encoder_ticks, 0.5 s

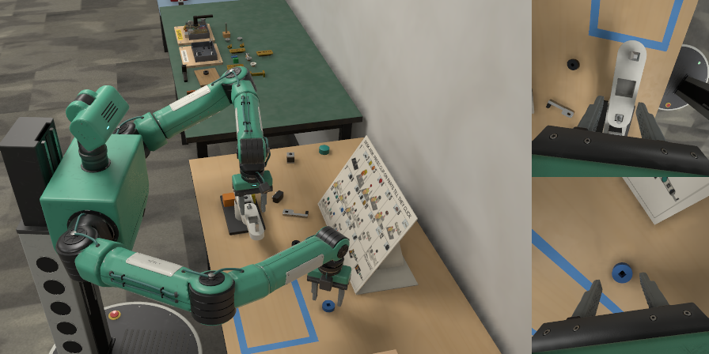R joints 99 29 -105 76 -80 81 -29, 705 -180 42, 0 1 -100, 96 -27 0, 60. L joints 112 27 -96 111 110 -87 8, 483 51 165, -1 0 -100, -96 -27 1, 52. Torso joints 493. Base. Camera 607 -1343 1325, -5 80 -60, 100 5 -1
3175,2376,850,2907,1142,2969,1713,60,3318,2359,960,3308,3296,1054,2138,52,493,0,0,2048

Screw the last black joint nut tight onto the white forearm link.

3175,2376,850,2907,1143,2969,1713,60,3332,2351,940,3204,3305,1038,2249,52,493,0,0,2048
